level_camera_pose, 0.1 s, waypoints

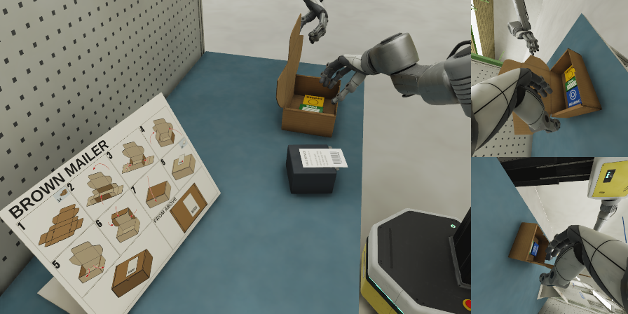R 251 502 1297, -54 63 -56, 72 0 -70, 48, tips 13 19 134, 25 83 135, 7 83 135, -11 84 132. L 281 528 937, -49 87 7, 7 12 -99, 63, tips 12 -13 134, 25 -91 136, 6 -92 135, -11 -92 131. Base. Camera 1540, 0 63 77, 100 0 0
R563626574446563444572500430048t500500500i500500500m500500500r500500500 L570632484451587507507512401063t500500500i500500500m500500500r500500500 B500500500

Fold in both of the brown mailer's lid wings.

R563626574446563444572500430047r500501500 L568629476449584518482511402062t500501500i500501500m500502500r500501500
